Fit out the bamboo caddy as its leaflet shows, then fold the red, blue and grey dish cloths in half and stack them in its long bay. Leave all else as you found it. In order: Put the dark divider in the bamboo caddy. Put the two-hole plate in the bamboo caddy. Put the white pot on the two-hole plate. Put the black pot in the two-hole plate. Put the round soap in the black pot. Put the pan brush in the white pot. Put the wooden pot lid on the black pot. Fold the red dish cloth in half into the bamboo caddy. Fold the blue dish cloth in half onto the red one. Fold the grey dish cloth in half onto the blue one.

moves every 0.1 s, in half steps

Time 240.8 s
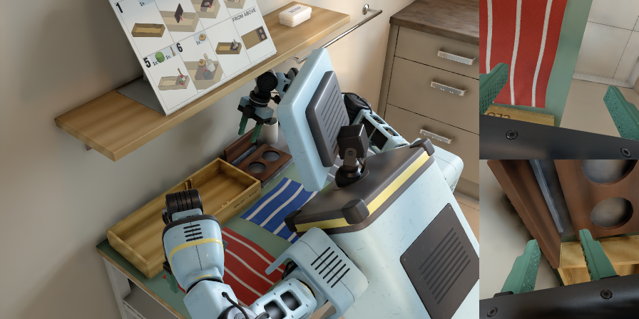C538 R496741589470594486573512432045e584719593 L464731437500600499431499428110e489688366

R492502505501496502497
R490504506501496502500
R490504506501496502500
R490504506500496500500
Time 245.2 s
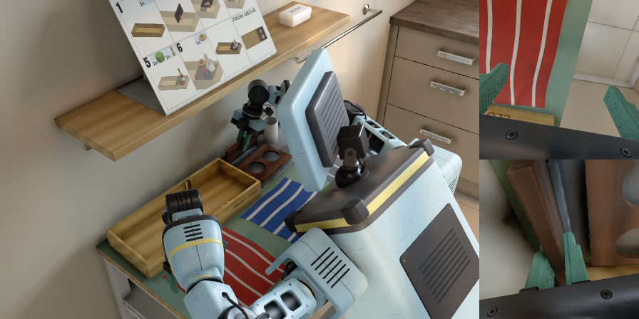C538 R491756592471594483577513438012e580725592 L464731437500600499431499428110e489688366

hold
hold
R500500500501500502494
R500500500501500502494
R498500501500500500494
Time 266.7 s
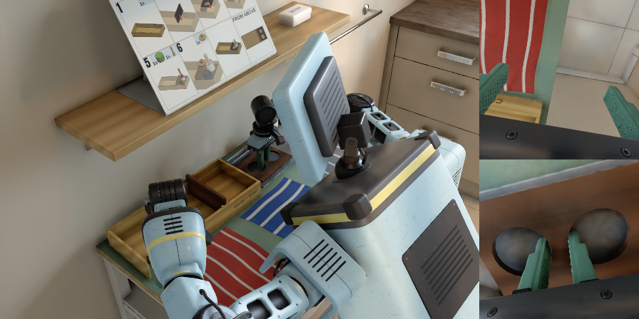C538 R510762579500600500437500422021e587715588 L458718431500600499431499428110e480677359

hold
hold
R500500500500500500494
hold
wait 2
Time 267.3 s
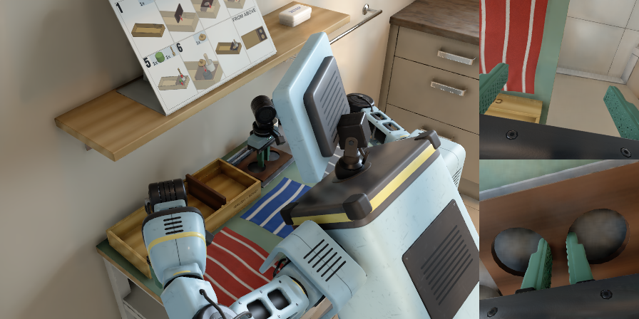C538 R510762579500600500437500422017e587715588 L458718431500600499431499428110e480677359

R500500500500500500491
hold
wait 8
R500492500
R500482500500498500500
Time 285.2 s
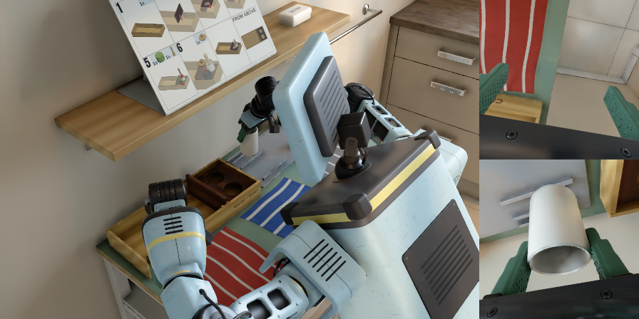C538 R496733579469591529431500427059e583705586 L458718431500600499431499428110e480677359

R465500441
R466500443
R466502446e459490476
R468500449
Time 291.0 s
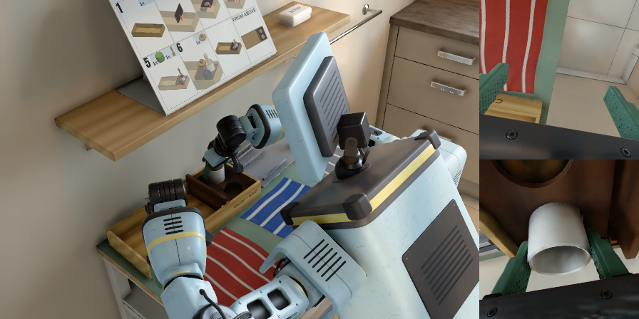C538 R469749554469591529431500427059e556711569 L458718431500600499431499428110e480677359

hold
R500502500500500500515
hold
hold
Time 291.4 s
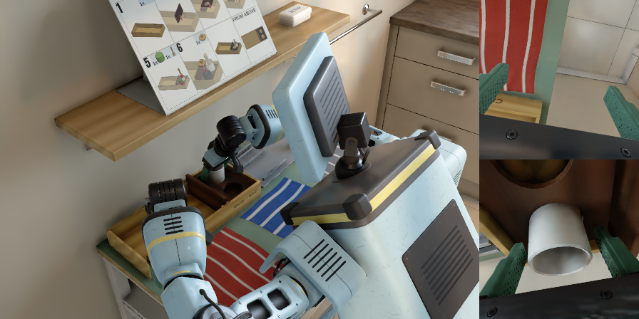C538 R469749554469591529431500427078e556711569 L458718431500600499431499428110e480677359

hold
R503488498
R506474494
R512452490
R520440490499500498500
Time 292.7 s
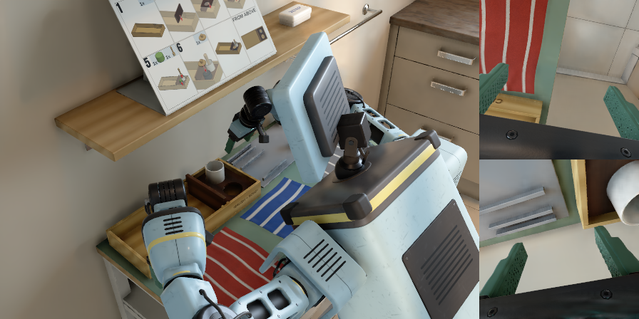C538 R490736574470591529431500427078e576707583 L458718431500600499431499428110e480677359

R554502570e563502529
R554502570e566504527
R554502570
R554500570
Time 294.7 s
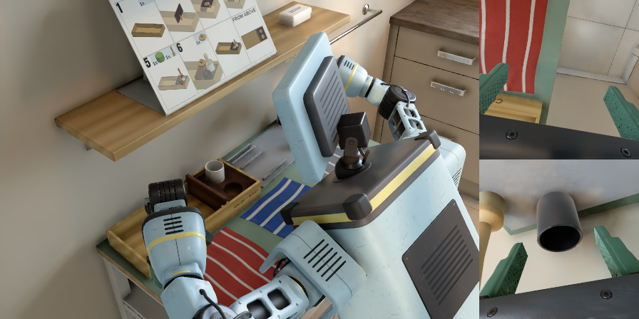C538 R537743643470591529431500428078e619713592 L458718431500600499431499428110e480677359

R500500500
hold
hold
R498506504
R494512506
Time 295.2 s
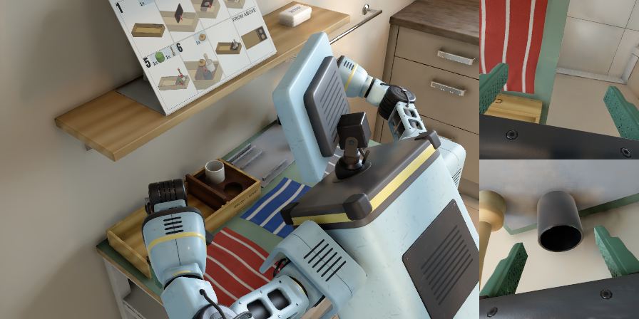C538 R536744644470591529431500428078e619713592 L458718431500600499431499428110e480677359

R489522509
R486528511500500500497
R484532515500498500497
R485532514
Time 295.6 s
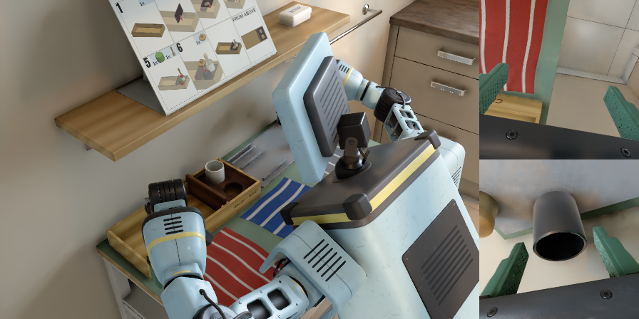C538 R533750646470591529431500427075e616715593 L458718431500600499431499428110e480677359

R489526512
R493516507
R498506504
hold
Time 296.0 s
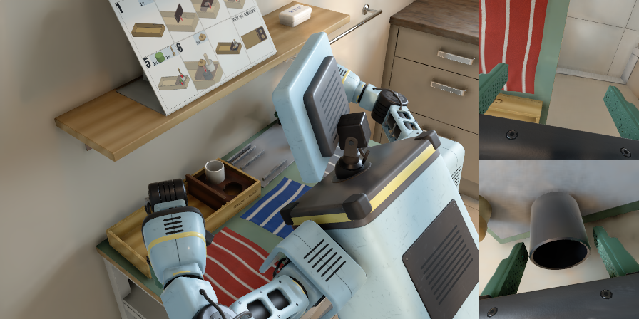C538 R532753648470591529431500427075e614716593 L458718431500600499431499428110e480677359

hold
R500500500500502500493
hold
hold
hold
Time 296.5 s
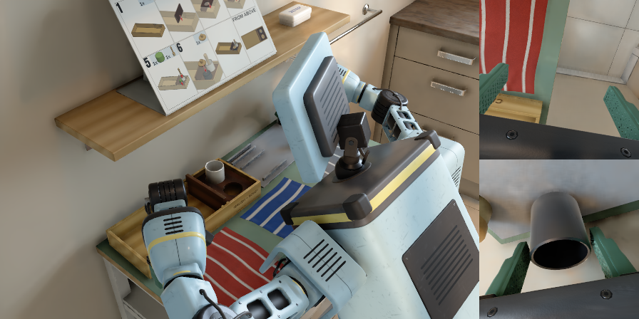C538 R532753648470591529431500428068e614716593 L458718431500600499431499428110e480677359

R500500500500498500494
hold
R500500500500500500500
hold
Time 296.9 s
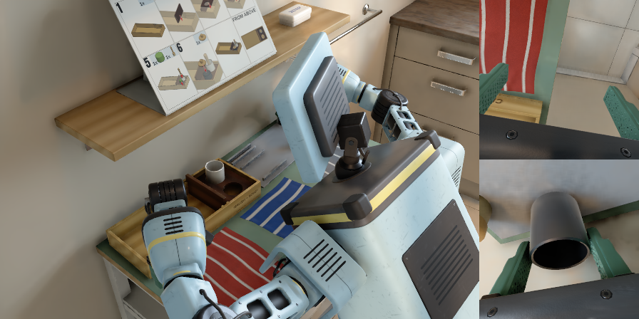C538 R532753648470591529431500428062e614716593 L458718431500600499431499428110e480677359

R500500500500500500494
hold
hold
hold
R500500500500500500490
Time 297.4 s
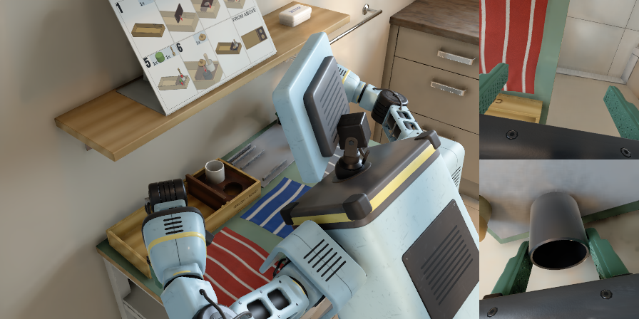C538 R532753648470591529431500427059e614716593 L458718431500600499431499428110e480677359

hold
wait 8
R501490497
R500478493
R500458486
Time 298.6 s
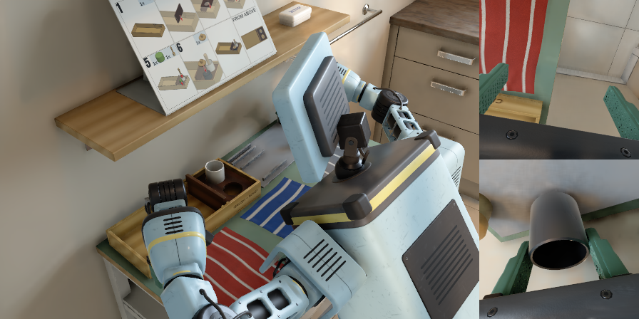C538 R532751647470591529431500427059e614716593 L458718431500600499431499428110e480677359

R498446478
R493452462
R483468447e504484500
R479482437e504490500
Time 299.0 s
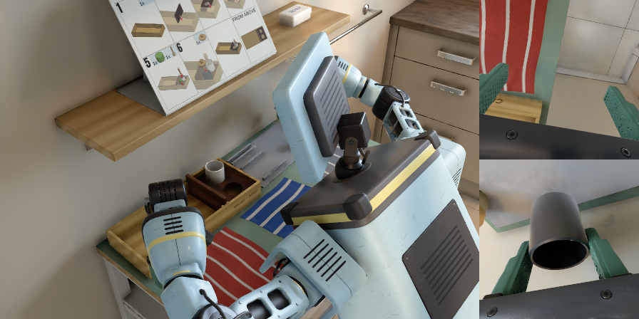C538 R530742639470591529431500428059e615712593 L458718431500600499431499428110e480677359

R477488434e500494500
R475490431e497498499
R475490431e493496500
R477490430
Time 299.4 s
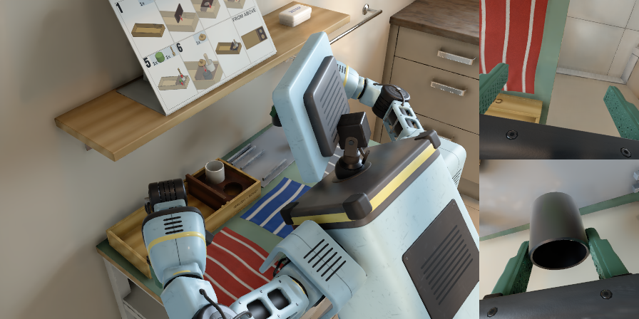C538 R525739625470591529431500428059e614711593 L458718431500600499431499428110e480677359

R477490430
R474488429
R472490430
R472490430
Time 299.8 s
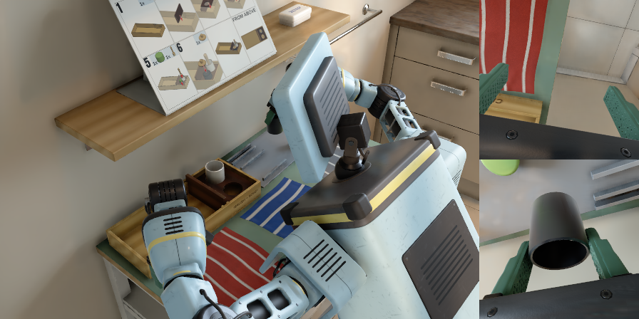C538 R520737610470591529431500428059e610711592 L458718431500600499431499428110e480677359

R472492430
R473494432e469488496
R473494432
R471496431
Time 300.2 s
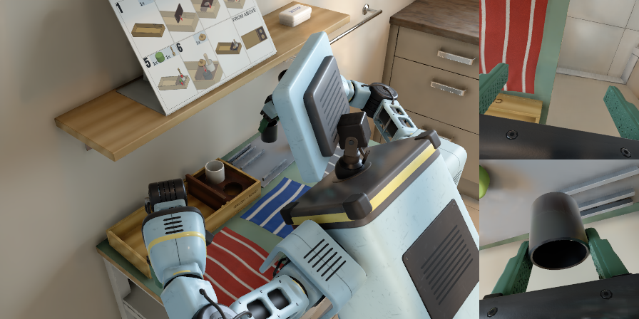C538 R514735595469591529431500428059e603709592 L458718431500600499431499428110e480677359

R471500431
R469498432
R469498432
R469500432e451490486
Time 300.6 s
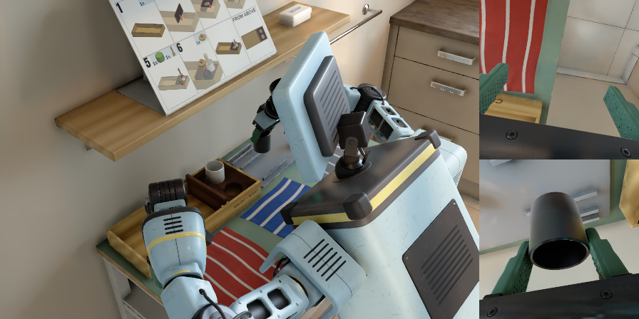C538 R507735580470591529431500428059e593708590 L458718431500600499431499428110e480677359

R467500433e449486483
R467498433
R469498432
R469502432
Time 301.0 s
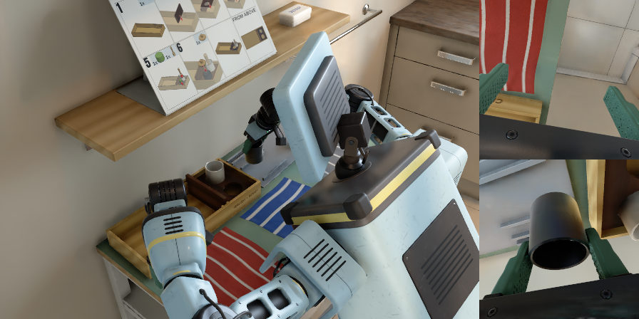C538 R500735566470591529431500428059e582706586 L458718431500600499431499428110e480677359

R467500433
R467500433
R464500433
R459502436e447490465
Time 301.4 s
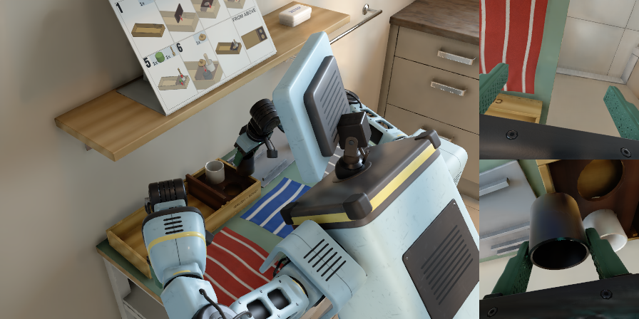C538 R493735552470591529431500428059e570706579 L458718431500600499431499428110e480677359

R456504442e447488460
R460512452e453496463
R468520461
R482524478
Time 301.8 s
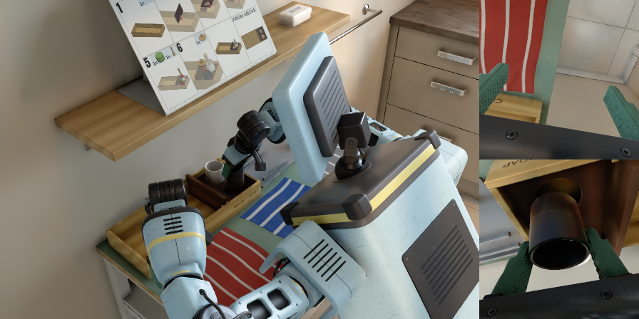C538 R484738541470591529431500428059e560705572 L458718431500600499431499428110e480677359

R496520493
R501512502
R501504502
hold
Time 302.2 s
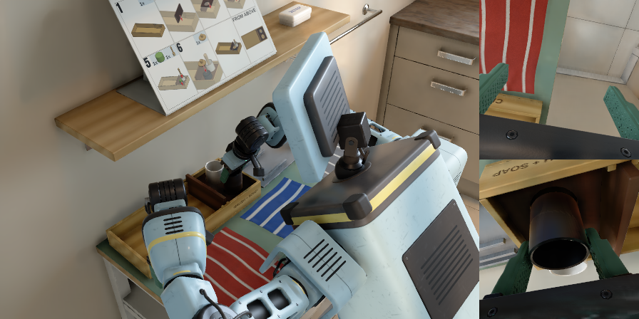C538 R484741540469591529431500428059e559707572 L458718431500600499431499428110e480677359

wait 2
R500502500
R498504501
R498504501
R500506500
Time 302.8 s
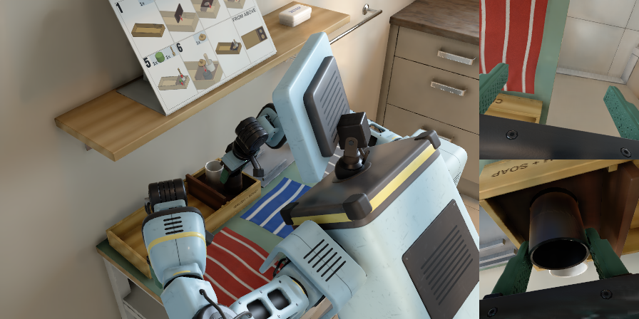C538 R484742540469591529431500428059e559707572 L458718431500600499431499428110e480677359

R500506500
R500506500
R500506500
R500508500
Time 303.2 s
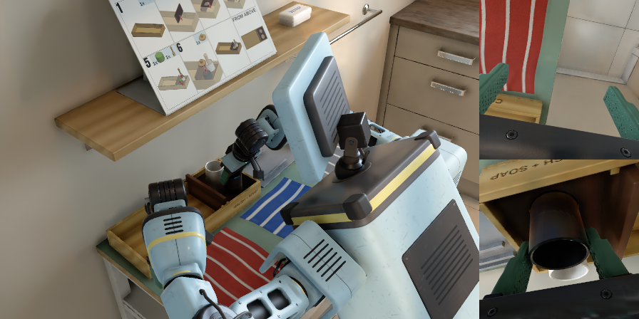C538 R484743540469591529431500427059e559708572 L458718431500600499431499428110e480677359

R500508500
R500508500
R500508500
R500510500
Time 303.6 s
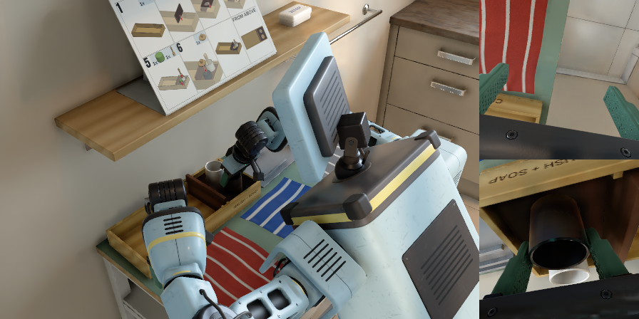C538 R484745540469591529431500427059e559709572 L458718431500600499431499428110e480677359

R500510500
R500510500
R500512500
R500512500
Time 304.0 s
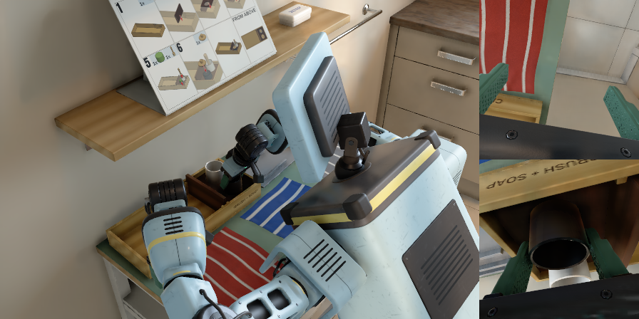C538 R483747540469591529431500427059e560711572 L458718431500600499431499428110e480677359

R500512500
R500510500
R500510500
R500508500
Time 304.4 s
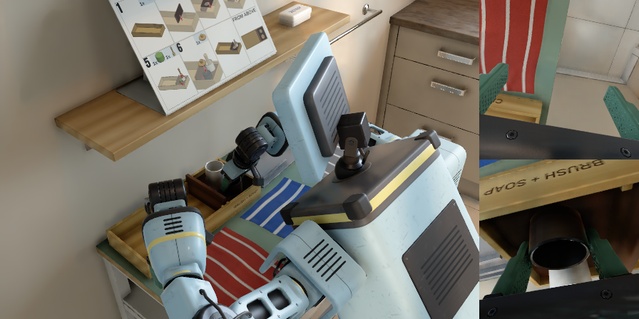C538 R484750540469591529431500427059e560712572 L458718431500600499431499428110e480677359

R500508500
R500506500
R502506499
R502506499
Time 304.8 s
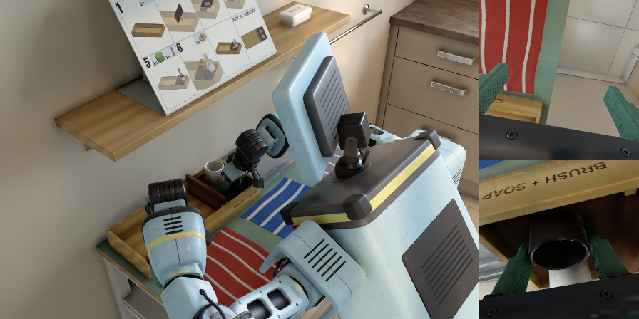C538 R484751540469591529431500427059e560713573 L458718431500600499431499428110e480677359

R500500500
hold
hold
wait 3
R500500500500500500510
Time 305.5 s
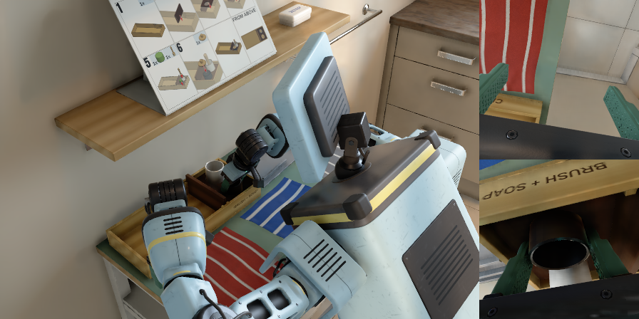C538 R484751540469591529431500427059e560713572 L458718431500600499431499428110e480677359

R500500500500500500503
R500502500499500498513
hold
hold
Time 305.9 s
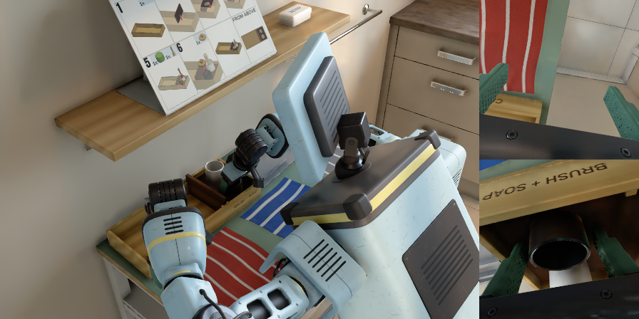C538 R484752540470591529431500427076e560713572 L458718431500600499431499428110e480677359

hold
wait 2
R502488496
R507474493
R515454493498500497500
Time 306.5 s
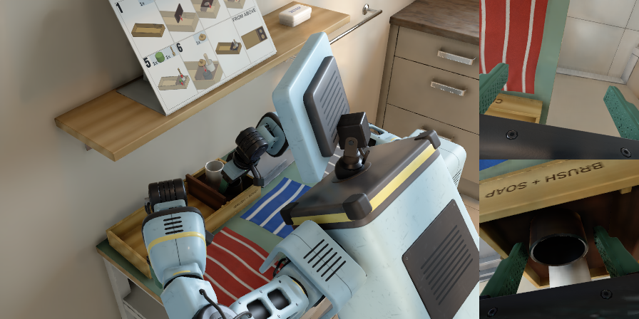C538 R484749540470591529431500427076e559712572 L458718431500600499431499428110e480677359

R522442498494500494500e507456503
R534454521494500494500e526462519
R548478546493500493497e546488535
R555496565492500491500e558506544
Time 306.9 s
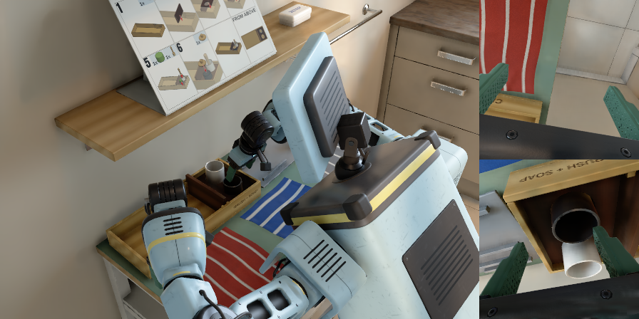C538 R491740544474593525431500428072e565706576 L458718431500600499431499428110e480677359

R555500569492500491500e566508544
R555502569492500491500
R557502568492500491500
R558504570492500491500
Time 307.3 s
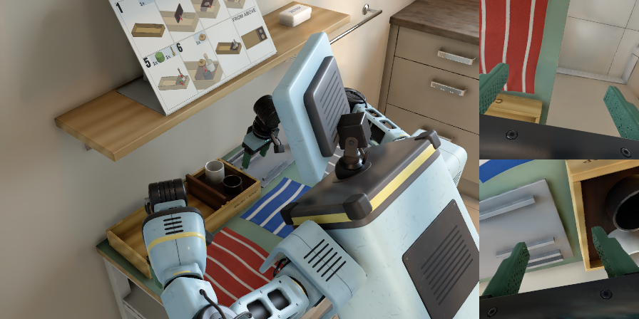C538 R502740557479596520431500427073e579708585 L458718431500600499431499428110e480677359

R558502572493502493497
R557502571493502493500
R555504569492500491500e565504520
R557508571492500491500e562498515
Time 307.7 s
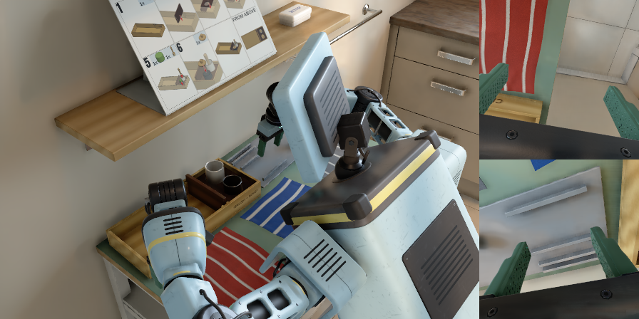C538 R516741573486598513431499428070e593710590 L458718431500600499431499428110e480677359

R557510571492500491500
R555514569492500491500
R553518568494500490497
R554518570494500490500
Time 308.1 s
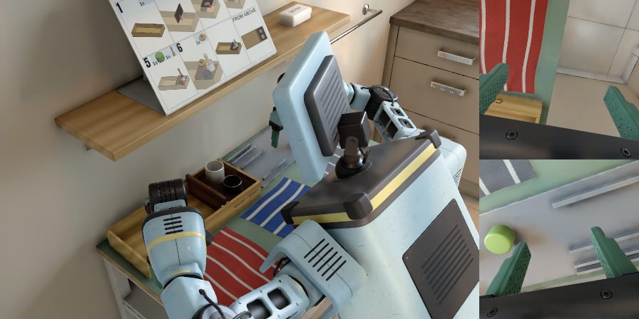C538 R528744588492599507431500428069e605712592 L458718431500600499431499428110e480677359

R554520570492500491496
R552518567493500493500
R548518562493500493500
R536512546496500493500
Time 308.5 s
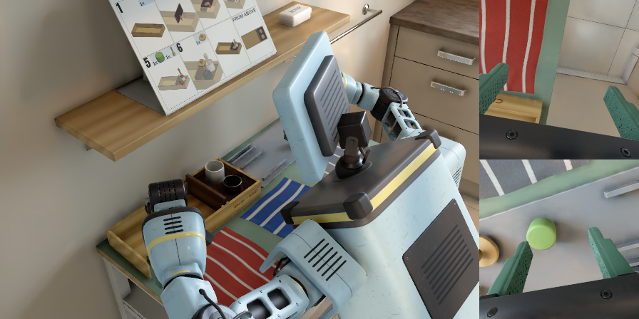C538 R539748603498600501431500428065e614714593 L458718431500600499431499428110e480677359

R523508528497500495500
R510504512
hold
R500500500
R500500500
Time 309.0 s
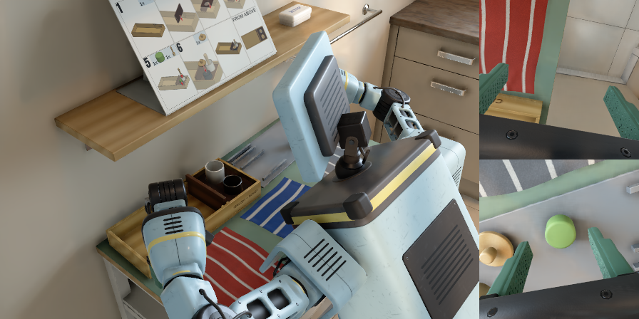C538 R542749606500600500431500428065e615714593 L458718431500600499431499428110e480677359

hold
R498506501
R498512501500500500495
R497522502e503502501
R496528505500500500494
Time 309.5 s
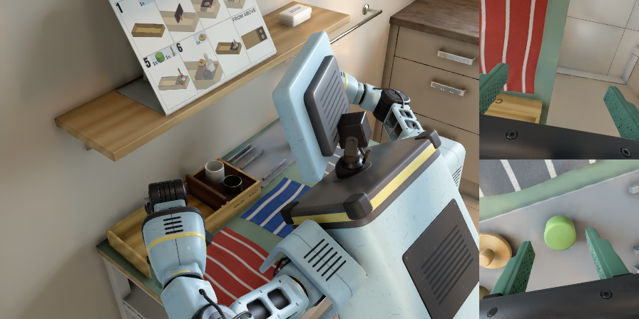C538 R542752607501600500431500428060e615715593 L458718431500600499431499428110e480677359

R496532505
R495530503
R497526502
R497516502
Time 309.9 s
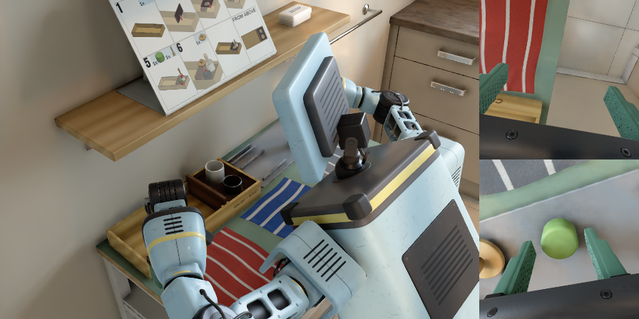C538 R541758607500600500431500428057e615717593 L458718431500600499431499428110e480677359

R498508501
hold
hold
hold
R500500500500500500492
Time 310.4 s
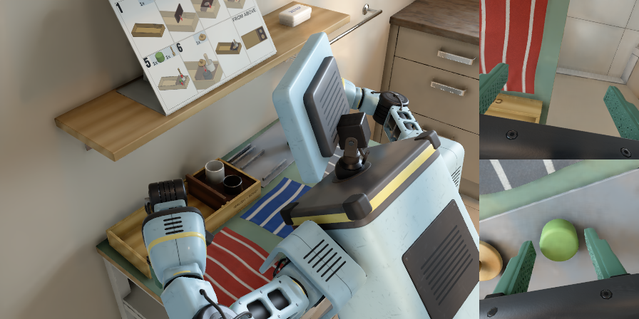C538 R541759608500600500431500428057e615717593 L458718431500600499431499428110e480677359

hold
hold
hold
R500500500500500500494
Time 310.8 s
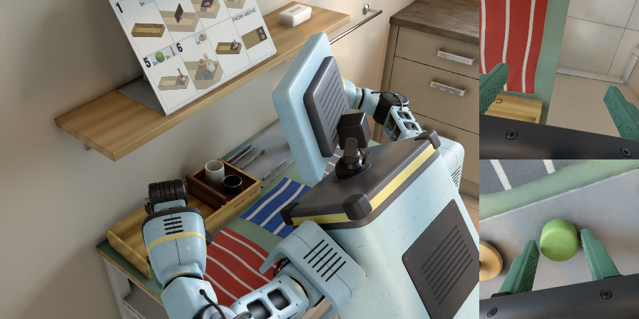C538 R541759608500600500431500428043e615717593 L458718431500600499431499428110e480677359

hold
hold
hold
R500500500500500500495
hold
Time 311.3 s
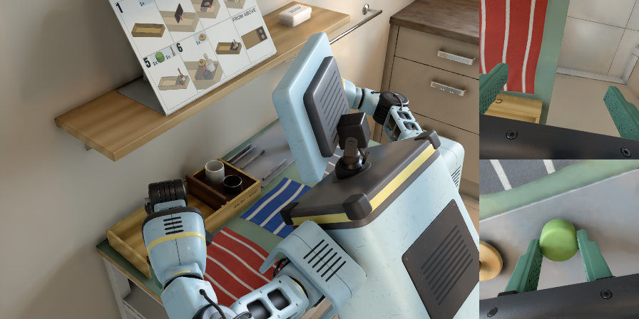C538 R541759608500600500431500428040e615717593 L458718431500600499431499428110e480677359

hold
hold
R500500500500500500494
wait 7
R501490497
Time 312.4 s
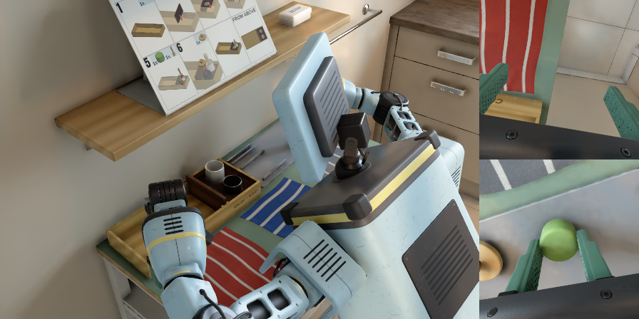C538 R541759607501600500431500428040e615717593 L458718431500600499431499428110e480677359

R500476496
R497456495
R493444488
R481450474
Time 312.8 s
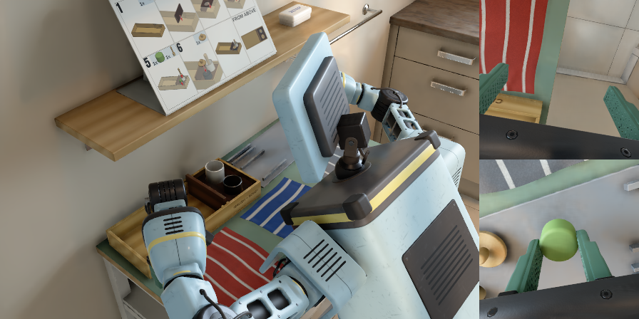C538 R540749606500600500431500428040e613714593 L458718431500600499431499428110e480677359

R469466458e473472498
R458478448e467466497
R455484443e465476496
R454488442
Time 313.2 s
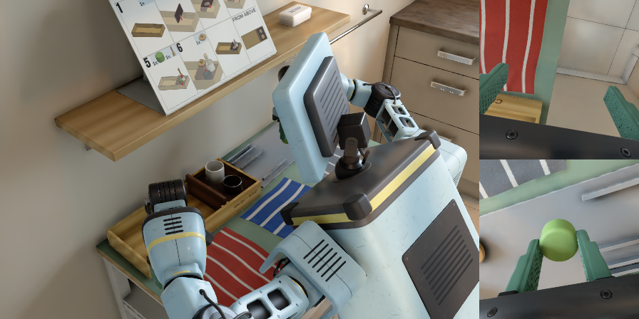C538 R532745596501600500431500428040e606709592 L458718431500600499431499428110e480677359

R451488441
R451488441e456474490
R453490440e452470488
R453488440e454478487
